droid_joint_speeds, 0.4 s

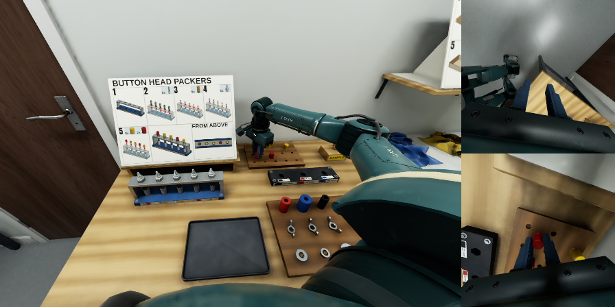R joints 70 55 -72 71 -102 88 99, 526 -422 41, -1 -2 -100, 100 9 -1, 19. L joints 143 77 -123 125 -71 99 -44, 330 329 238, 0 1 -100, 100 0 0, 29. Torso joints 373. Base. Head -30 39. Camera 104 -44 492, 67 -39 -63, -51 -86 0

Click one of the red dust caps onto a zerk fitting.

[0.10, 0.21, 0.08, 0.65, 0.09, 0.27, 0.43, 0.91, 0.00, 0.00, 0.00, 0.00, 0.00, 0.00, 0.00, 0.73, 0.000, 0.000, 0.000, 0.000, 0.00, 0.00]
